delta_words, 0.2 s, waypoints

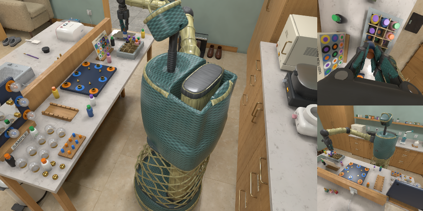R -256 809 1703, 0 100 -1, 96 0 -29, 17. Base. Camera 1015, 2 70 71, 100 -2 0

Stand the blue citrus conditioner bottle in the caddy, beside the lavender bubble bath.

R left 2 down 18 away 10 tipaway 0 close 7 B500500500
